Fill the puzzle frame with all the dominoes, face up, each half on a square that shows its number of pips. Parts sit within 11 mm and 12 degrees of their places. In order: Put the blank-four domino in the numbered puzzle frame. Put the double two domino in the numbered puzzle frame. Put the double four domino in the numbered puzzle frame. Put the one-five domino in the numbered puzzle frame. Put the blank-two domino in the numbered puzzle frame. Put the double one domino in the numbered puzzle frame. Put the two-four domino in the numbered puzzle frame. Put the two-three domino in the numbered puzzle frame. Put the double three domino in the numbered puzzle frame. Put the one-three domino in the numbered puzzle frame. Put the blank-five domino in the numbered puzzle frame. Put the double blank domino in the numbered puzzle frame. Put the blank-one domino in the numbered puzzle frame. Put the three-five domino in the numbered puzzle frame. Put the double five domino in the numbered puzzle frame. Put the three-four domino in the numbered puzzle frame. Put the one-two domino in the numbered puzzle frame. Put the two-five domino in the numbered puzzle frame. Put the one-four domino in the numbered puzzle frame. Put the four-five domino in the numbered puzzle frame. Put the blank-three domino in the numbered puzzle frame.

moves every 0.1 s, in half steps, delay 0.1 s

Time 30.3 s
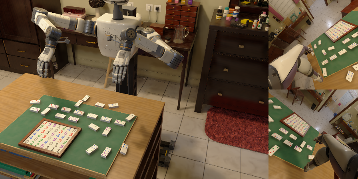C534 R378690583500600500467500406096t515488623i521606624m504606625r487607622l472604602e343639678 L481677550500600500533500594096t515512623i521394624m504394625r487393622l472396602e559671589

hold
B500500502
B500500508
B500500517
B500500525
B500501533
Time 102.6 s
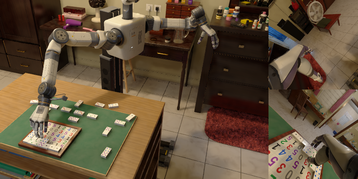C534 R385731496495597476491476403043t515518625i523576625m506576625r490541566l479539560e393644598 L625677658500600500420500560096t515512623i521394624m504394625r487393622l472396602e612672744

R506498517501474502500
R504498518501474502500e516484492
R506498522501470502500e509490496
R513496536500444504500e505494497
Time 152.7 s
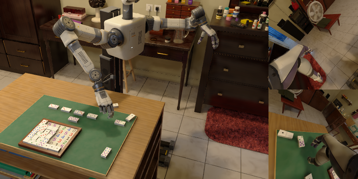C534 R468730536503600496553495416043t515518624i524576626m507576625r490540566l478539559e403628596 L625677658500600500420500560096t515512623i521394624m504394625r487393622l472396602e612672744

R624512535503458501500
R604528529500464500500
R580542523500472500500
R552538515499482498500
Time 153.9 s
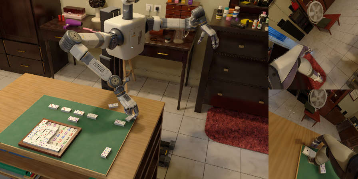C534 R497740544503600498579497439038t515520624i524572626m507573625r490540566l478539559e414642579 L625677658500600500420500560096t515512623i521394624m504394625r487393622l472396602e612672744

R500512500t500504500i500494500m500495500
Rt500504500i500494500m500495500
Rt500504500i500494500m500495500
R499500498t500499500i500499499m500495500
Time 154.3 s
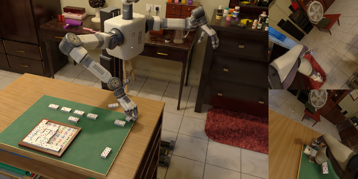C534 R497742544503600498579496439027t515525624i524566626m507567625r490540566l478539559e413645578 L625677658500600500420500560096t515512623i521394624m504394625r487393622l472396602e612672744

R499498498t500501500i500497499m499500500
R500480500t501507499i500496499m500499499r500500499
R500464500t501512498i499494499m500498499r500500497l501500498
R503468501t501514496i499493498m500495498
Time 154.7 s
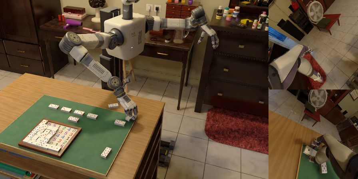C534 R497740544503600498579497438026t515524625i524565626m506566625r490540565l478539559e414644579 L625677658500600500420500560096t515512623i521394624m504394625r487393622l472396602e612672744

R501486502t501512497r500500497l501501497
Rt501512497i499492498m500494498r500500497
Rr500500497l500500498
Rr500500497l500500498
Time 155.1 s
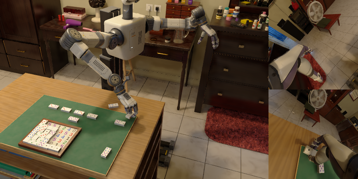C534 R497737544503600498579497439025t515526624i524564626m507566625r490540561l479540556e415639580 L625677658500600500420500560096t515512623i521394624m504394625r487393622l472396602e612672744

hold
R494490496500502500500r500501497l500501498
R480472487500508500500
R451464473500518500500l500501498
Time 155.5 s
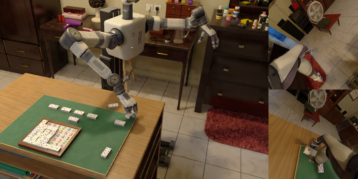C534 R497736543503600498578497438025t515525624i524564626m507566625r490540558l479541553e415638580 L625677658500600500420500560096t515512623i521394624m504394625r487393622l472396602e612672744

R418474456500532500500
R391488442502542499500t502513497r499501499l500501498
R385496439502544499500
R381496436500544500500
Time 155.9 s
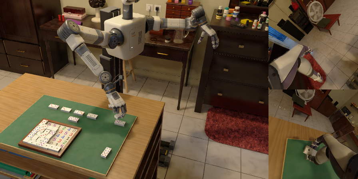C534 R479731534503600498561497421025t515526624i524564626m507565625r490541557l478542551e411630587 L625677658500600500420500560096t515512623i521394624m504394625r487393622l472396602e612672744

R385496439500544500500r500502499
R388496439500544500500
R387500438499544503500
R384500437499546503500
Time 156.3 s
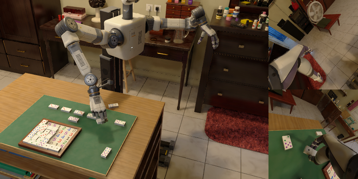C534 R455730521503600497534497406025t515526624i524564626m507565625r490543556l478542551e408627592 L625677658500600500420500560096t515512623i521394624m504394625r487393622l472396602e612672744

R385502439500546500500
R384502437500544500500
R385504439501544502500
R388504439499544503500
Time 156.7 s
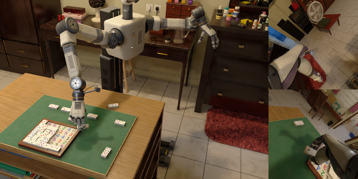C534 R431731508502600497502497400025t515526624i524564626m507565625r490543556l478542551e409627591 L625677658500600500420500560096t515512623i521394624m504394625r487393622l472396602e612672744

R387504438498544501500
R396506442498540501500e501538475
R414510451500534500500
R438512466500524500500
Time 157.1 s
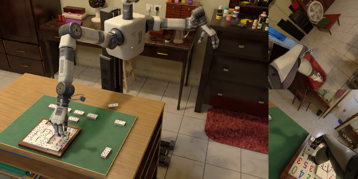C534 R409732496500600496473497404025t515526624i524564626m507565625r490543556l478542551e414630585 L626678658500600500420500561096t515512623i521394624m504394625r487393622l472396602e612672744

R460512477498516501500
R481512489498508501500
R494512496
R497516499
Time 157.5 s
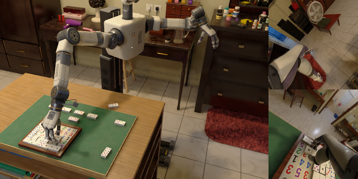C534 R401735492500600496463497407025t515526624i524564626m507565625r490543556l478542551e411638583 L625677658500600500420500560096t515512623i521394624m504394625r487393622l472396602e612672744

R497524499
R496524500
R496516502
hold
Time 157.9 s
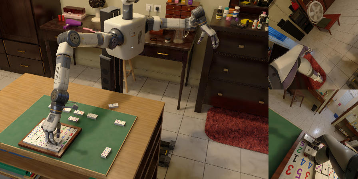C534 R401739492500600496463496407025t515526624i524564626m507565625r490543556l478542551e412640581 L625677658500600500420500560096t515512623i521394624m504394625r487393622l472396602e612672744

R501502502
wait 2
Rt502510498i499494499m499496499
Rt501503500i500498500m500499500
R499502498498500501500t500499500i500501500m500501500
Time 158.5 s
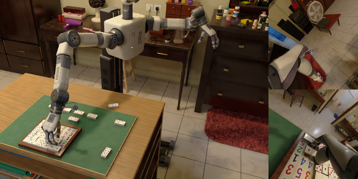C534 R401739492500600496463496407025t515525624i524565626m506566625r490543556l478542551e412641581 L625677658500600500420500560096t515512623i521394624m504394625r487393622l472396602e612672744

R498502501495500503500t500497500i500503500m500503500
R499500503491502504500t500495500i500505500m500505500e510488497
R499496503487500504500t500492500i500511499m500509500r500498504l500498504e496492506
R499496503485500505500t500492500i500509499m500507500r500499503l500499503
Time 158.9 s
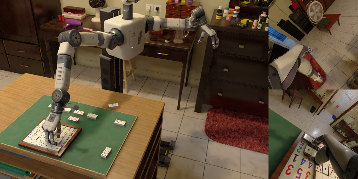C534 R400739493498600491463491408033t515521624i524569626m507570625r490543556l478542551e413639581 L625677658500600500420500560096t515512623i521394624m504394625r487393622l472396602e612672744

R501496502485500505500i499505500r500498507l501498505
R503496501485500505500t500498500r500500504e464516522
R502498499485500505500r500500504l500500502
R497498486488500504500t500503500r500500502l500500502
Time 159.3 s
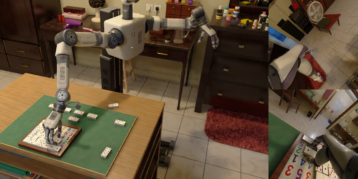C534 R400738493494598481463480409046t515515624i523576626m507576625r490541563l479539556e407641585 L625677658500600500420500560096t515512623i521394624m504394625r487393622l472396602e612672744

R491500469r500500502
R488502466t500503500
R491500473r500499501l500500502
R496490487r500499501
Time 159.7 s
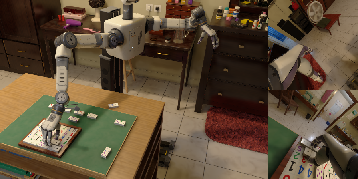C534 R399738487493597477463476410043t515518624i523576626m507576625r490541565l478539558e406644584 L625677658500600500420500560096t515512623i521394624m504394625r487393622l472396602e612672744

R499478498r500499501
R498466510500510500500l501500501e511466504
R495466522502524499500e518456505
R488474548505554497500e523454502
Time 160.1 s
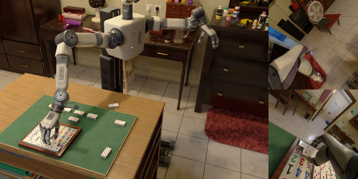C534 R398734488492597478459476412043t515518625i523576626m507576625r490540566l479539560e408642584 L625677658500600500420500560096t515512623i521394624m504394625r487393622l472396602e612672744

R483486575508584494500e529458499
R479492593511602490500
R477496598511608490500
R476496596509608491500
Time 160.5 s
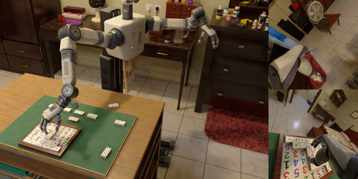C534 R394730503487599489415483449043t515518625i523576626m507576625r490540566l479539560e413633584 L626678658500600500420500560096t515512623i521394624m504394625r487393622l472396602e612672744

R476498596506608490500
R474500597504608489500
R475500599502610490500
R475500599501608493500
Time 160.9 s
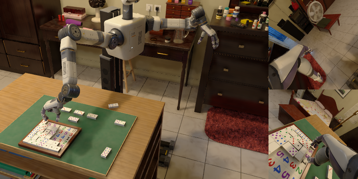C534 R389730524491600500403491522043t515518625i523576626m507576625r490540566l479539560e413633584 L625677658500600500420500561096t515512623i521394624m504394625r487393622l472396602e612672744

R474502597499608494500
R473502598500608496500
R473504598500610496500
R473504598498610496500
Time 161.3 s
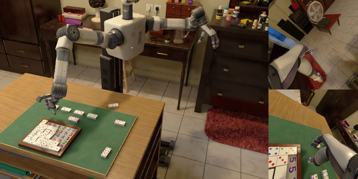C534 R384730544496600504445495583043t515518625i523576626m507576625r490540566l479539560e411634585 L625677658500600500420500560096t515512623i521394624m504394625r487393622l472396602e612672744

R474506597499608498500
R476522588499594498500
R481542570500576500500
R486544549500554500500
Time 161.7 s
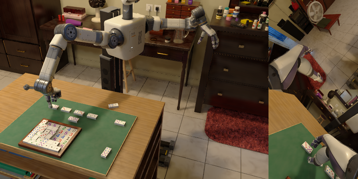C534 R380733563500600503512497599043t515518625i523576626m507576625r490540566l479539560e406633590 L625677658500600500420500560096t515512623i521394624m504394625r487393622l472396602e612672744

R491530527500532500500
R497512513500516500500
R500504504
hold
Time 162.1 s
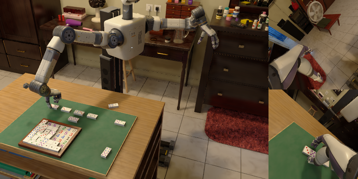C534 R379739568501600503533497594043t515518625i523576626m507576625r490540566l479539560e404636590 L625677658500600500420500560096t515512623i521394624m504394625r487393622l472396602e612672744

hold
R500512500t500504500i500495500m500497500
R501522502t500505500i500494500m500495500
R501522502t500505500i500493500m500495500
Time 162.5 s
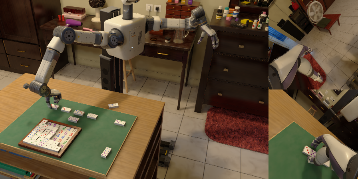C534 R379740568501600503533497594039t515520625i523573626m507574625r490540566l479539560e404637590 L625677658500600500420500560096t515512623i521394624m504394625r487393622l472396602e612672744

R500512500t500505500i500493500m500495500
Rt500504500i500493500m500495500
Rt500505500i500493499m500495500
R500500500t500500499i500498499m500495500
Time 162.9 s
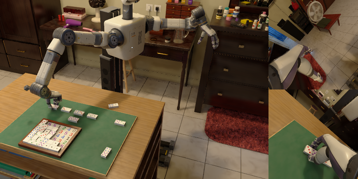C534 R379742568501600503533497594027t515525625i524566626m507567625r490540566l479539560e403639589 L625677658500600500420500560096t515512623i521394624m504394625r487393622l472396602e612672744

R500498500m500495500
R500480500t501507499i500496499m500499499l500500499
R500462500t501512498i500494499m500499499r500501498l500500498
R500468500t501516497i499493499m499497498r500500497l500500497
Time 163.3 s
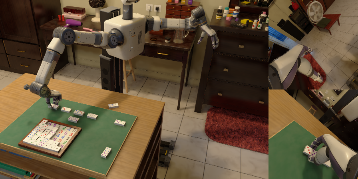C534 R379740568501600503533497594026t515524624i524564625m507565625r490540566l479539559e404638590 L625677658500600500420500560096t515512623i521394624m504394625r487393622l472396602e612672744

Rt501514497i499492498m499495498r500500497
Rr500500497l501501497
Rr500500497
Rr500500497l501501498
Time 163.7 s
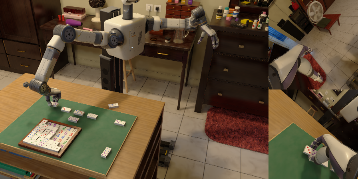C534 R379737568501600503533497594025t515526624i524564626m506566625r490540562l479540556e404635591 L625677658500600500420500560096t515512623i521394624m504394625r487393622l472396602e612672744

Rr500500497l500500498
R502488495500506500500
R505470484500520500500t502513497r500501497l500500498
R511464463500546500500
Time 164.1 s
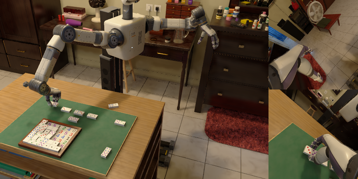C534 R379736567501600503536497593025t515526624i524564626m506566625r490540559l479540553e404635591 L625677658500600500420500560096t515512623i521394624m504394625r487393622l472396602e612672744

R520476441500578500500
R527490424502602499500i498492498r499501499l500501499
R529496419502610499500
R528498417500610500500e485518505
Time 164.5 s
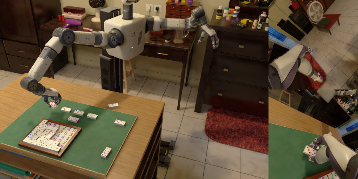C534 R383731555503600503581496558025t515526624i524565626m506566625r490541557l478541552e403639590 L625677658500600500420500560096t515512623i521394624m504394625r487393622l472396602e612672744

R529496419498610501500r500502499
R531496418498612501500
R529498419500614500500
R528500417500614500500
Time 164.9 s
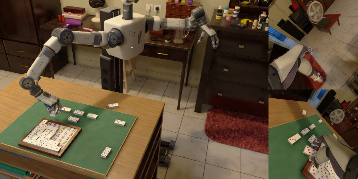C534 R389730538504600501599497484025t515526624i523565626m506566625r490543556l478542551e401640591 L625677658500600500420500560096t515512623i521394624m504394625r487393622l472396602e612672744

R529502419498612501500
R531502418498612501500
R531502418498612501500
R531504418498612501500
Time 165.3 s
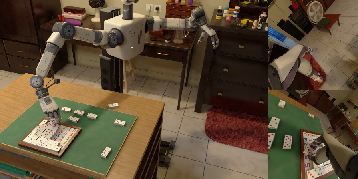C534 R396731520504600498558496418025t515526624i523565626m506566625r490543556l478542551e403631594 L625677658500600500420500560096t515512623i521394624m504394625r487393622l472396602e612672744

R529506419499612503500
R525508429501600502500
R521508447499576503500
R517510458499558503500
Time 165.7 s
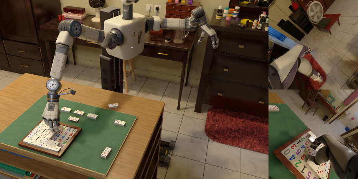C534 R401732505502600497488497401025t515526624i523565626m506566625r490543556l478542551e414626587 L625677658500600500420500560096t515512623i521394624m504394625r487393622l472396602e612672744

R512510470499542503500
R506514481501526502500
R505510491500512500500
hold
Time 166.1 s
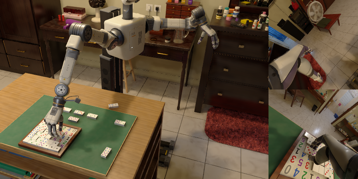C534 R403734499500600497463497407025t515526624i523565626m506566625r490543556l478542551e429628577 L626678658500600500420500560096t515512623i521394624m504394625r487393622l472396602e612672744

hold
hold
R500504500497498499500
R502512499
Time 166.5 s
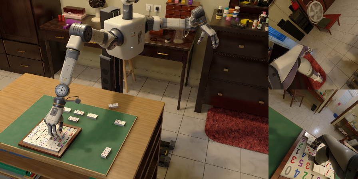C534 R403734499500600496462497407025t515526624i523565626m506566625r490543556l478542551e430628577 L625677658500600500420500560096t515512623i521394624m504394625r487393622l472396602e612672744

R501522502497496499500
R498526501
R498522501
hold
